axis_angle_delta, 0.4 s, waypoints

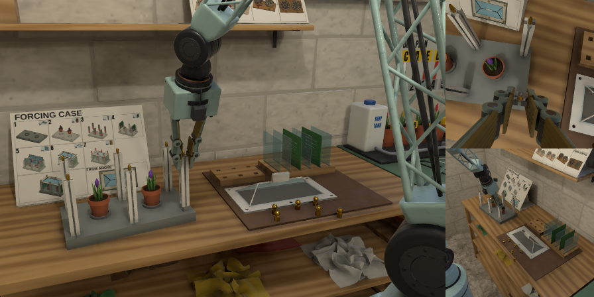R 656 -150 185, 29 -20 -94, -56 -83 1, 21. Camera 74 658 550, 47 -83 -32, -87 -49 1

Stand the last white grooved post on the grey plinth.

position: 0.0 0.0 -0.9; gripper: 0.0
